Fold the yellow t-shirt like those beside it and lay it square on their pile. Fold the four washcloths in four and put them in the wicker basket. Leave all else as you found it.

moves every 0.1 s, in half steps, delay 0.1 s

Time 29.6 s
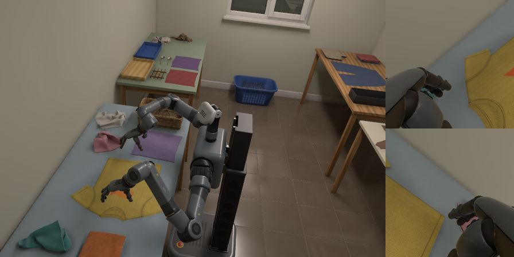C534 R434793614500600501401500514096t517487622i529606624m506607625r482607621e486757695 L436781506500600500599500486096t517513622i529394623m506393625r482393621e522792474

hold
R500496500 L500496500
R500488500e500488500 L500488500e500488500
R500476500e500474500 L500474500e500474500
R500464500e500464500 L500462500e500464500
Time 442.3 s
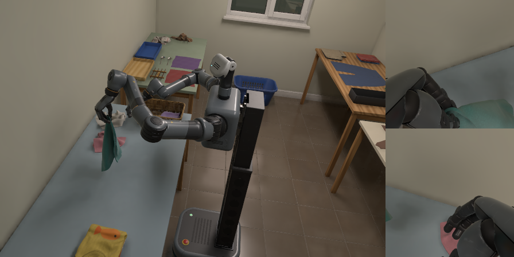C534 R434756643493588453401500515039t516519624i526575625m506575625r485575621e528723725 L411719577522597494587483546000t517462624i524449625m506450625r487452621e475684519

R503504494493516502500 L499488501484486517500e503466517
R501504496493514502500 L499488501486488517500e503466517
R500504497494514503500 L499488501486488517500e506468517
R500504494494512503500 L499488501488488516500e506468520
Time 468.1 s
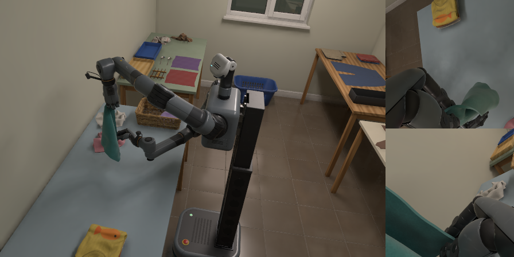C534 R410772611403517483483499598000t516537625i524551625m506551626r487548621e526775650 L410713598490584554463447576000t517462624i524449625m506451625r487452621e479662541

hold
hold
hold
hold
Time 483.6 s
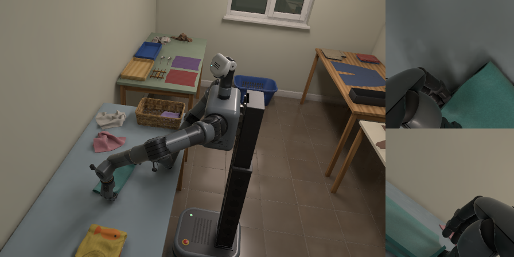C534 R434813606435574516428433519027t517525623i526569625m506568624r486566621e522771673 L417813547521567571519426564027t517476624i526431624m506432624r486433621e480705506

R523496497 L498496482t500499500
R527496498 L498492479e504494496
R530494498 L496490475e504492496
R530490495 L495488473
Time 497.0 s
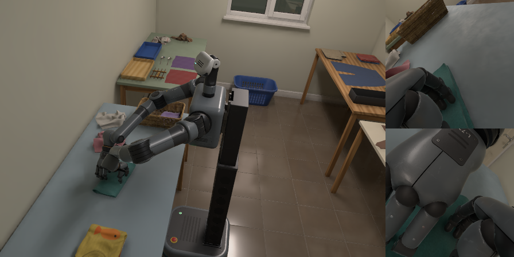C534 R404817579499600500476499403040t517518624i526575624m506574625r485574621e467736661 L426818575500600500483500402040t517482624i526425625m506425625r485425621e463710506

Rt500505500i500496500m500495500r500495500 Lt500495500i499506500m500505500r500506500
Rt500505500i500496500m500495500r500495500 Lt500495500i499507500m500505500r500506500
R500508500t500505500i500496500m500495500r500495500 Li499507500m500505500r501506500
Rt500505500i500496500m500495500r500495500 Lt500495500i499507500m500505500r501506500
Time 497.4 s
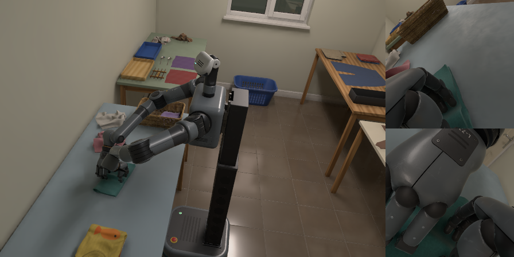C534 R404817579499600500476500403031t517522624i526570624m506569624r486568621e467736661 L426818575500600500483500401030t516479624i525433625m506431625r486432621e463710506

Rt500506500i500496500m500495500r500495500 Lt500495500i499507499m500505500r501506500
Ri500496500m500495500r500495500 Lt500494500i499508499m500505500r501506500
Rt500506499i500496500m500495500r500495500 Lt501493499i499507499m500505500r501506500
Rt500506499i500496500m500495500r500495500 Lt501493500i499506500m500505501r501506500
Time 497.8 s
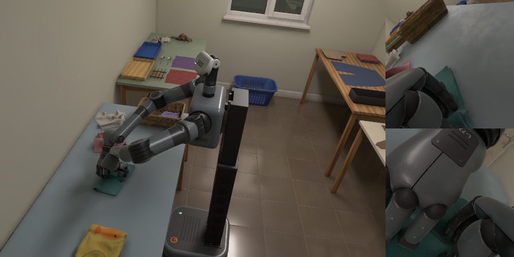C534 R404817579500600500476500403021t516527624i525566624m506563624r486562621e467736661 L426818575500600500483500401019t516474624i525440625m506438624r486440621e463709506

Rt500506500i500496500m500495500r500495500 L501506499t501493500i499506500m500504500r501506499
R500508503i500496500m500495500r500495500 Lt500494500i499506500m500505500r501506499
Rt500505500i500496500m500495500r500495500 L501508496t500492499i499507499m500506499r501506500
Rt500507499i500496500m500494499r500494500 Lt500491499i499508499m500505500
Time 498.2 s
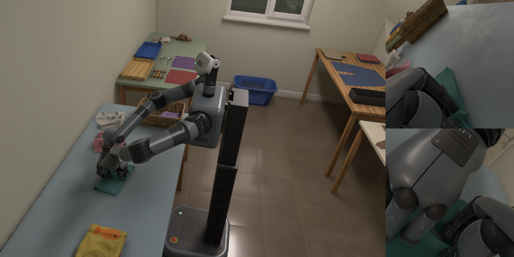C534 R404817579500600500476500403013t517530624i525562625m506559625r487555621e467736661 L426817575500600500483500401010t516470624i524445626m506443625r487447621e463709506

Rt500507499i500495500m500494499r500494500 Lt501496499i499507498m500505500r500505500
Rt500502499i500495500m500498499r501494500 L500508497t501497499i500503499m500506500r500505499
Ri499494499 Lm500506499
Ri499493499 Lm500507499
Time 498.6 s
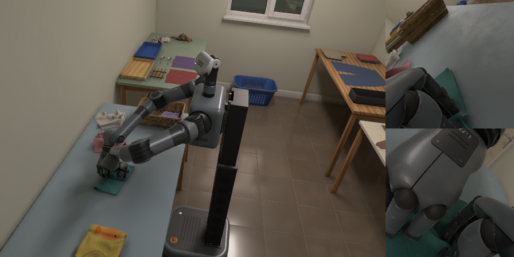C534 R404817579499600500476499403011t517531624i525559625m506558625r487548621e467736661 L426817576500600500483500402007t516471624i524447625m506447626r487451621e463709506

Ri499493499 Lt502484496i499508497m500504498
Rt501509498i500495498m500497499r500503500 Lt503473491i499514494m500506496
Rt502520494i499490495m500494497 Lt504464486i498519492m500509495
Rt503530489i499484493m500491496 Lm500509495
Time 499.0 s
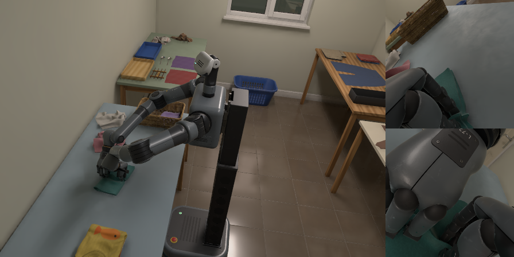C534 R404817579500600500476499403007t517533623i524556625m506557625r487550621e467736661 L426818575500600500483500402003t516468624i524449625m506448625r487452621e463709506

Rt503530487i499483493m500491496 Lm500510495
Rm500491496 Lt505466486i498519492m500511495
Rt503529488m500490496r500499500
Li498519491m500512494
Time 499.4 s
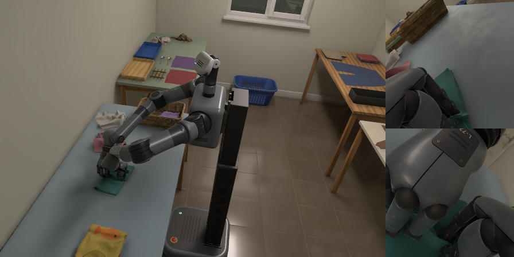C534 R404817579500600500476499403005t517535623i524556625m506557625r487550621e467736661 L426817575500600500483500402002t516468624i524450625m506448625r487451621e463709506

Rt503529487i499482492r500498500 Lt505465485
Rm500489495
Rt503529487
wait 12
R499496504 L501494496
R499482504 L501482496499500499500
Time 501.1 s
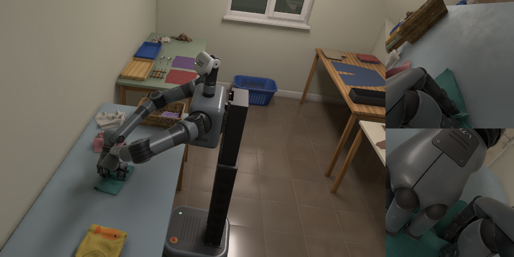C534 R404817579500600500476500403004t517536623i524556625m506556625r487549621e467735662 L426817575500600500483500402002t516467624i524450625m506448625r487451621e463709505

R497468503 L503470497
R500456503 L503458497
R501446501 L504448498
R500442503501500499500 L504446498e514464488
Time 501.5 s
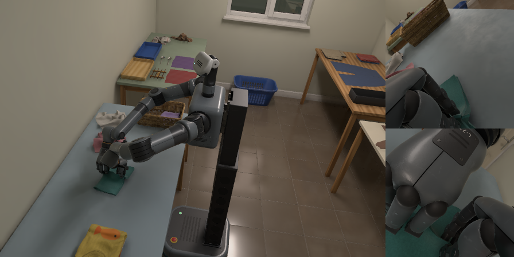C534 R405808579500600500476500403004t517536623i524556625m506556625r487549621e465731666 L426808575500600500483500401002t516467624i524450625m506448625r487451622e465704503

R499438501 L504444498e512464490
R499438501 L504442498499498499500
R500440503 L504442498
R501442501500498500500 L506446500
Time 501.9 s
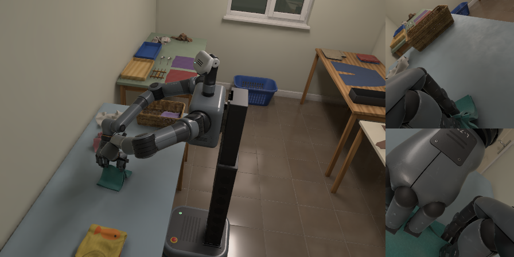C534 R405796579501600500476500403004t517536623i524556625m506556625r487549621e464724670 L427796575500600499484499401002t516467624i524450625m506448625r487451622e469696500

R501444501 L506448500
R501450501e493468513 L504454498
R500458503 L504460498e514482494
R500466500 L503470500e511480497
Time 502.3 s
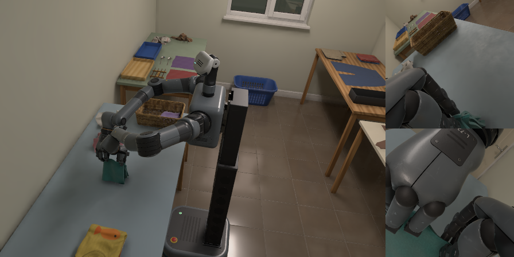C534 R406786579501600500477500403004t517536623i524556625m506556625r487549621e463719672 L427786575500600499484499401002t516467624i524450625m506448625r487451622e473692498

R499480501 L503482500
hold
L500500500500498500500
hold
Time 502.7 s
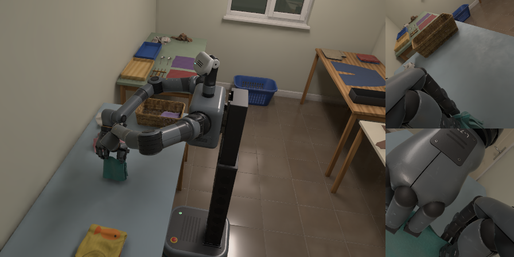C534 R406783579501600500477500403004t517536623i524556625m506556625r487549621e462717673 L428783575500600499484499401002t516467624i524450625m506448625r487451622e474690498

R499498501
hold
hold
hold
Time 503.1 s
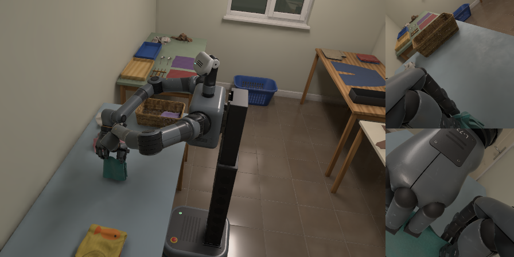C534 R406783579501600500477500403004t517536623i524556625m506556625r487549621e462717673 L428783575500600499484499401002t516467624i524450625m506448625r487451622e474690498

hold
hold
hold
hold
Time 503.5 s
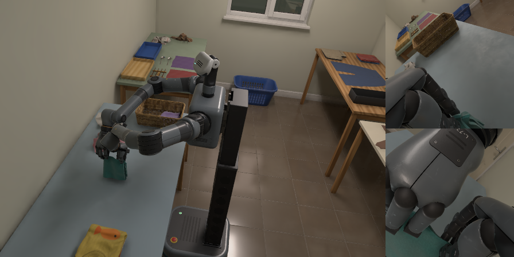C534 R406783579501600500477500403004t517536623i524556625m506556625r487549621e462717673 L428783575500600499484499401002t516467624i524450625m506448625r487451622e474690498

hold
hold
hold
hold
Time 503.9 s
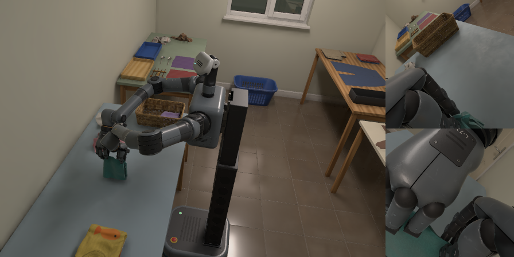C534 R406783579501600500477500403004t517536623i524556625m506556625r487549621e462717673 L428783575500600499484499401002t516467624i524450625m506448625r487451622e474690498

hold
hold
hold
hold
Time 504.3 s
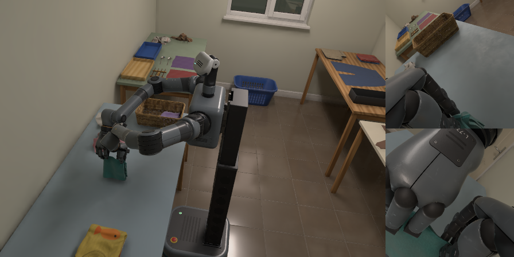C534 R406783579501600500477500403004t517536623i524556625m506556625r487549621e462717673 L428783575500600499484499401002t516467624i524450625m506448625r487451622e474690498

hold
hold
hold
hold
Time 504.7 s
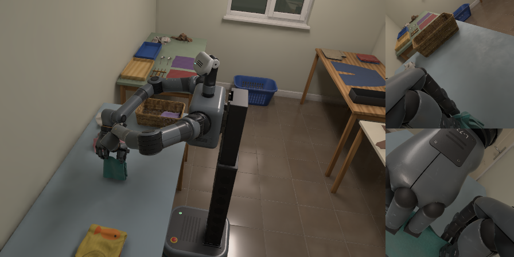C534 R406783579501600500477500403004t517536623i524556625m506556625r487549621e462717673 L428783575500600499484499401002t516467624i524450625m506448625r487451622e474690498

hold
hold
hold
R500502506496500502500 L504506504494500500500
R505508510492498503500 L506510508490500502500
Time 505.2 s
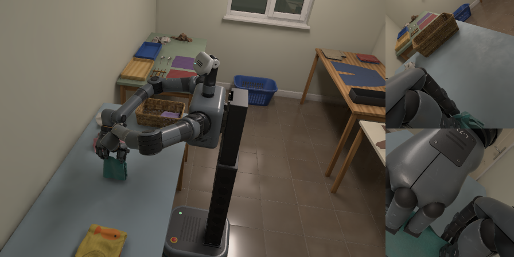C534 R406783579501600500477500403004t517536623i524556625m506556625r487549621e463718674 L428784575500600499484499401002t516467624i524450625m506448625r487451622e473690498

R507512515486498503500 L509514514486498503500
R508514518482498505500 L509516517483498503500
R510518521480498506500 L510518521482498505500
R512520522479498505500 L512522522479498505500
